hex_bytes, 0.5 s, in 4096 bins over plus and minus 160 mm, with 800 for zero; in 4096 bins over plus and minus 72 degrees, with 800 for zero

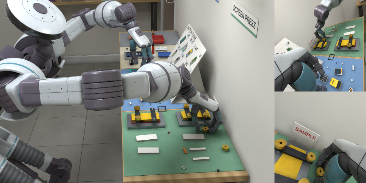R 263 815 1284, -1 100 0, 99 0 -13, 34, tips 21 31 153, 34 85 155, 9 85 155. L 1 676 1658, -1 100 0, -73 -1 68, 30, tips 22 -33 153, 34 -83 155, 9 -83 154. Camera 838, -1 45 89, 100 2 0

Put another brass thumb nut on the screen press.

7FF8037A0800800800B60800800800800800800800800800800800800800800800BF0800800800800800800800800800
